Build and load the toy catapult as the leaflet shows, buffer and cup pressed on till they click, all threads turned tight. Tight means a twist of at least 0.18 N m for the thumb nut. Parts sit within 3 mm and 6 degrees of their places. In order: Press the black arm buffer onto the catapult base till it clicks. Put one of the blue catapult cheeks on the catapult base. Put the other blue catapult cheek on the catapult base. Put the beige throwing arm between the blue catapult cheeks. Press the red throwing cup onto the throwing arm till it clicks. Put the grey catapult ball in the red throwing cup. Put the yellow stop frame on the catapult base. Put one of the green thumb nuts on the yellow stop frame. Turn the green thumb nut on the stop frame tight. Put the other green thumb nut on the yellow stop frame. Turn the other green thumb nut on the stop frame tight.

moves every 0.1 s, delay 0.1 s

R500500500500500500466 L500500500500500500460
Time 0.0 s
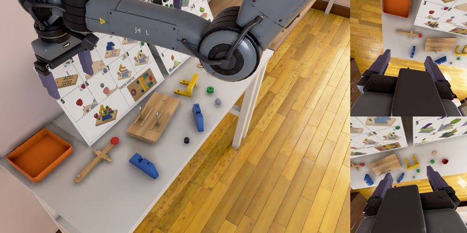C547 R498626479500600500557500582094e585561455 L442616384500600500557500582094e527568354

R508500496 L508508500500500500460
R520501491 L519519500500500500460
R533503486 L534526500
R539503483 L543525501500500500460
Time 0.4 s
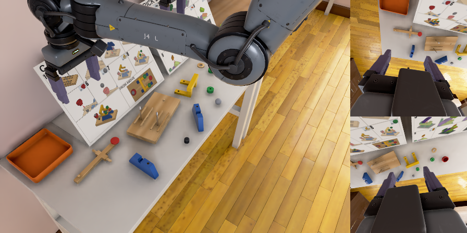C547 R504626476500600500557500582069e590564454 L448622384500600500557500582084e531569353

R542502481 L549518501500500500463
R543502481 L552509500
R543503484 L553503501
R544505488 L553501501
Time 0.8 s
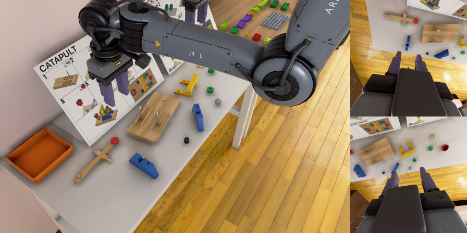C547 R521627469500600500557500582060e609572449 L467628385500600500557500582040e549575346

R534506500 L554501501
R517506515 L554502500
R504504518 L552501501
L552501501
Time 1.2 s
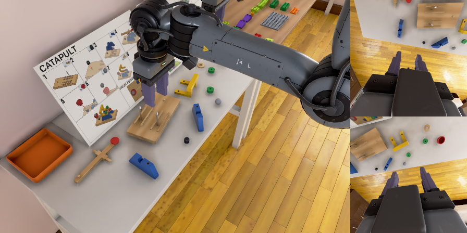C547 R535629470500600500557500582060e622575446 L495629385500600500557500582040e567575335

L553502500
L554502500
L552501501
L551501501
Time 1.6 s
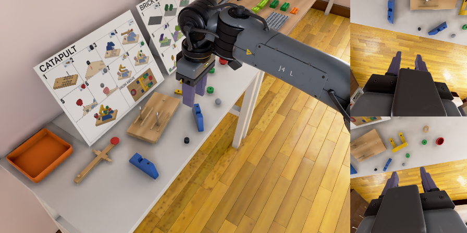C547 R535630471500600500557500582060e622575446 L519629386500600500557500582040e578571320

L543501501
L532501501
L519500501
hold
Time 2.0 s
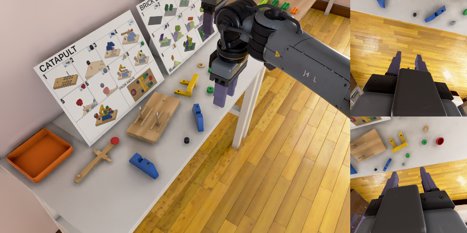C547 R535630471500600500557500582060e622575446 L536630386500600500557501582040e576566307

hold
hold
B505499502
B517496506
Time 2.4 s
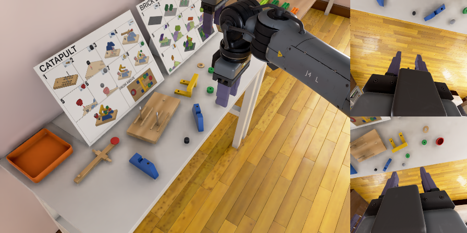C547 R535630471500600500557500582060e622575446 L536630386500600500557500582040e576566306

B531493512
B543490517
B550489519
L500500501 B550489519
